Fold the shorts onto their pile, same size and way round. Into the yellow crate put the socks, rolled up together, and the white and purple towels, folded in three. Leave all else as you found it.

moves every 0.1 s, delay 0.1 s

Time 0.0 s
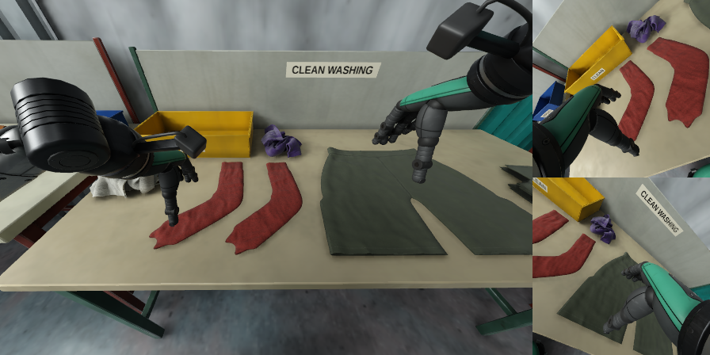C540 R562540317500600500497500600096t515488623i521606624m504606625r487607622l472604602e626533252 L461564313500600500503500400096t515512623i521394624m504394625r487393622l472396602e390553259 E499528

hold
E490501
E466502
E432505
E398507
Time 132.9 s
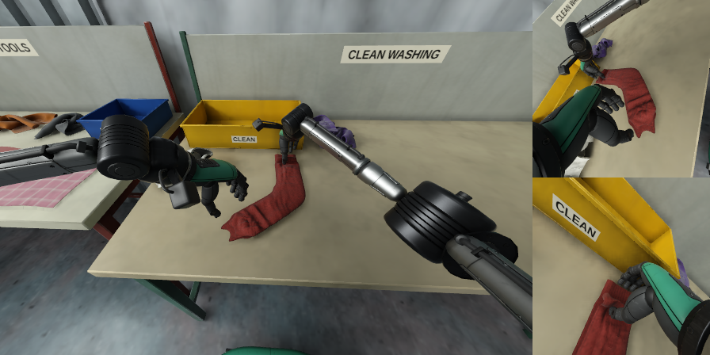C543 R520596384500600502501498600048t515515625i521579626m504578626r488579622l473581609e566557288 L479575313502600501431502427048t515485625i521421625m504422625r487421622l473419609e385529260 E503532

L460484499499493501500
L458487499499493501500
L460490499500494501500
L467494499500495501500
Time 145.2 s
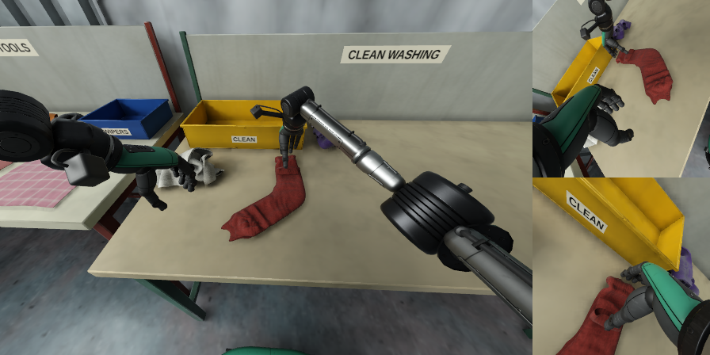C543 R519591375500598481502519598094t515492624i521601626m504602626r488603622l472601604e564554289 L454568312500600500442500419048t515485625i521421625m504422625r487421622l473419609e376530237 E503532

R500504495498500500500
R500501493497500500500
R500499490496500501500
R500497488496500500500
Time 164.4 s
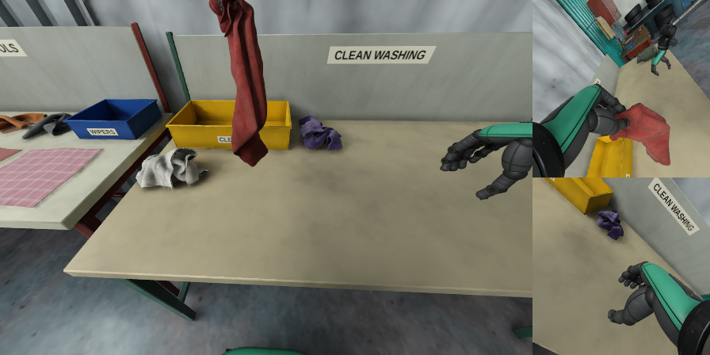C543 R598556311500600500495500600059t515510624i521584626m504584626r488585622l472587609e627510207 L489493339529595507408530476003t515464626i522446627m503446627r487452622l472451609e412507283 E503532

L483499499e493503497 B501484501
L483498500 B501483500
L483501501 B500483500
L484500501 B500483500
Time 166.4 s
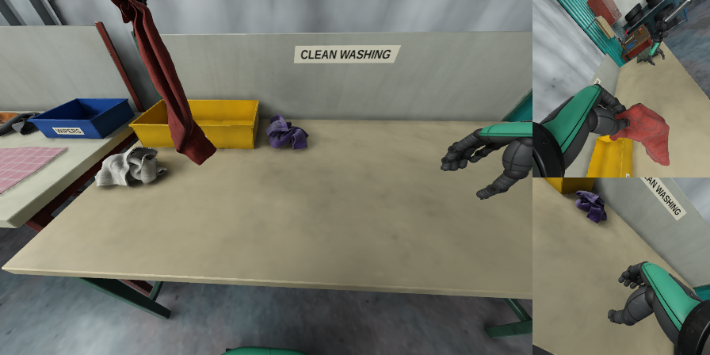C543 R598555311500600500495500600059t515510624i521584626m504584626r488585622l472587609e627510206 L453493340529595507408530476003t515464626i522446627m503446627r487452622l472451609e400511275 E503532

L484499501 B501485500
L485499501 B500486500
L487500500 B500487500
L487500499 B500487500
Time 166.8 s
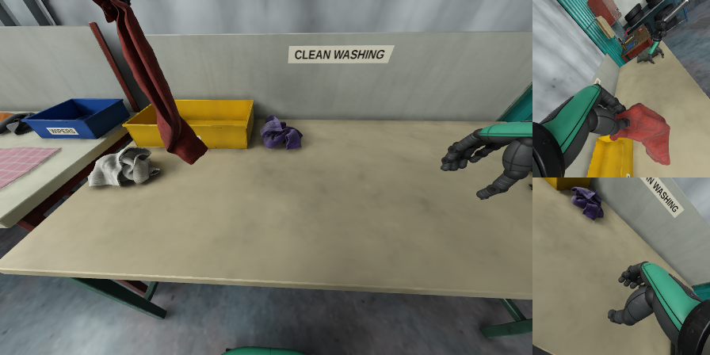C543 R598556311500600500495500600059t515510624i521584626m504584626r488585622l472587609e627509206 L447493340529595507407530476003t515464626i522446627m503446627r487452622l472451609e399511275 E503532

L487499500 B501487500
L489500501 B500488500
L490499501 B500489500
L490500500e498496497 B500490500
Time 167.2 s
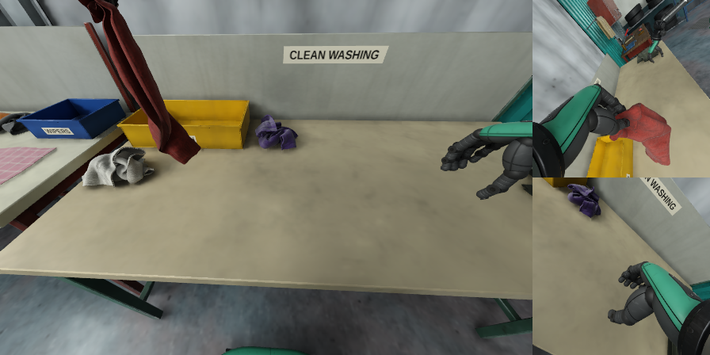C543 R598555311500600500495500600059t515510624i521584626m504584626r488585622l472587609e627510207 L442493340529595507408530476003t515464626i522446627m503446627r487452622l472451609e399511274 E503532

L490499499 B501491500
L492499500 B500492500
L493500501 B500493500
L494500500 B500494500
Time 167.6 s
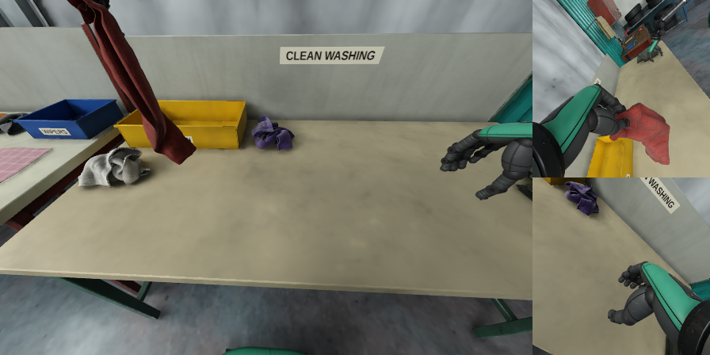C543 R598556311500600500495500600059t515510624i521584626m504584626r488585622l472587609e627510207 L439493340529595507408530476003t515464626i522446627m503446627r487452622l472451609e399510273 E503532

L495499499 B500495500
L495500500 B500496500
L496500500 B500497500
hold
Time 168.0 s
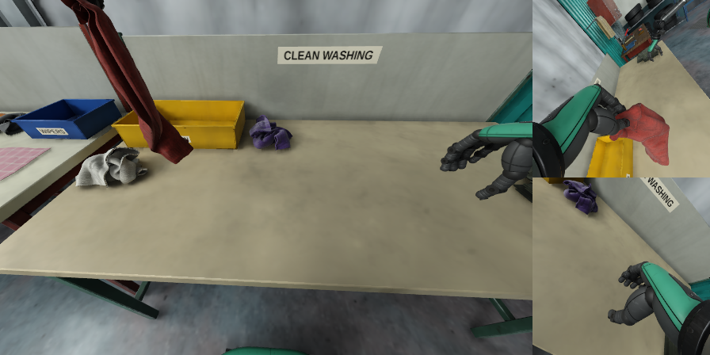C543 R598556311500600500495500600059t515510624i521584626m504584626r488585622l472587609e627510207 L437493340529595507408530476003t515464626i522446627m503446627r487452622l472451609e399510273 E503532

hold
hold
hold
L500500499
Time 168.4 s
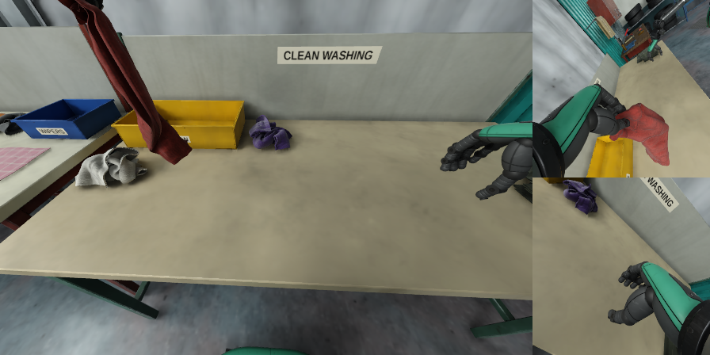C543 R598556311500600500495500600059t515510624i521584626m504584626r488585622l472587609e628510207 L436493340529595507407530476003t515464626i522446627m503446627r487452622l472451609e399510273 E503532

L500503498
L500507495500501501500
L500512492499501502500
L500515490499502503500
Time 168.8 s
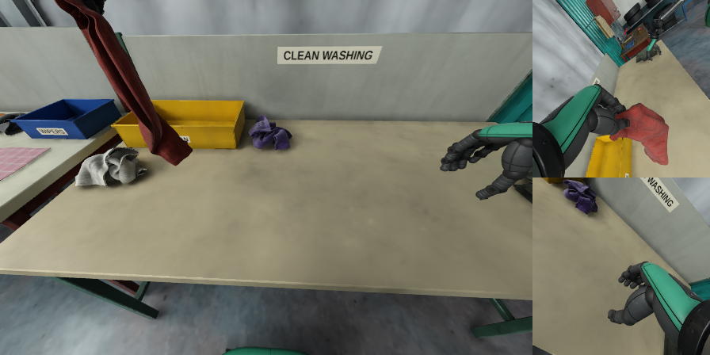C543 R598556311500600500495500600059t515510624i521584626m504584626r488585622l472587609e628510207 L436495339528596507407529477003t515464626i522446627m503446627r487452622l472451609e398511273 E503532

L500518490499502504500
L500519490499502504500
L501520490499502504500
L501520491499502504500
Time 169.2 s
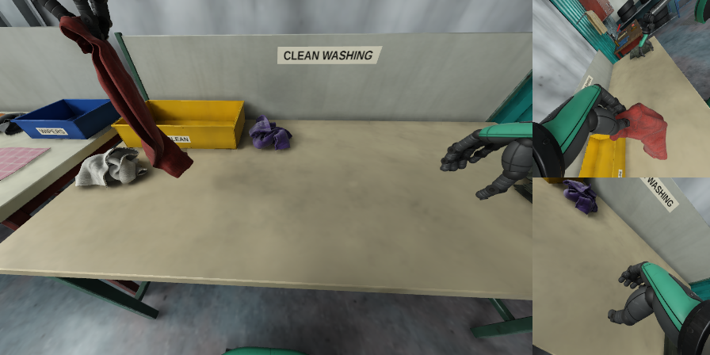C543 R598556311500600500495500600059t515510624i521584626m504584626r488585622l472587609e628510207 L436503335523597505405524479003t515464626i522446627m503446627r487452622l472451609e394515270 E503532

L502519493500503504500
L503518494500503503500
L507518495499503503500
L511518496499503503500
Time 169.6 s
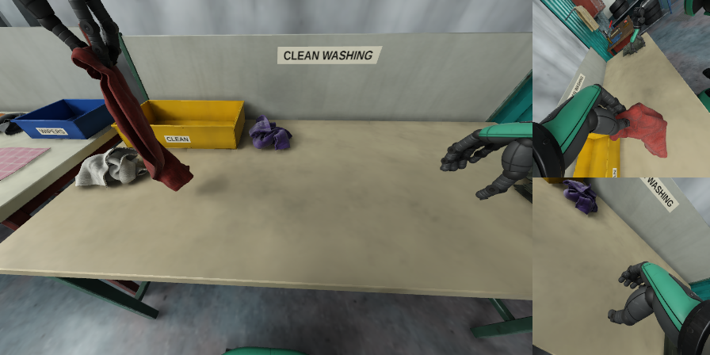C543 R598556311500600500495500600059t515510624i521584626m504584626r488585622l472587609e628510207 L437511332518598504403519482003t515464626i522446627m503446627r487452622l472451609e390519267 E503532

L515517496499504503500e498503498
L517517496500504503500
L519516496500503504500
L519517497499503504500
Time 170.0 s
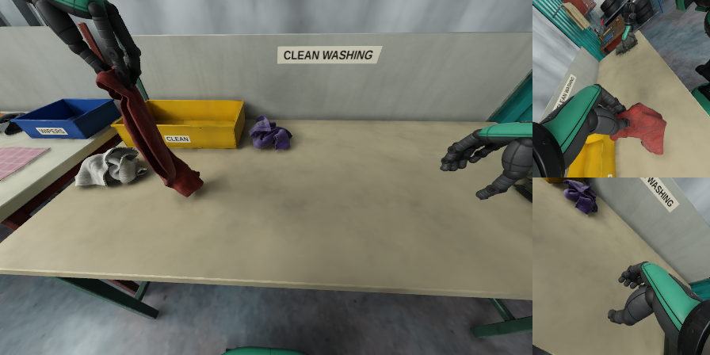C543 R598556311500600500495500600059t515510624i521584626m504584626r488585622l472587609e628510207 L443518330514599502402514487003t515464626i522446627m503446627r487452622l472451609e390521266 E503532

L519517498499502503500
L517517499500501502500
L516516500500500502500
L516516500500499502500
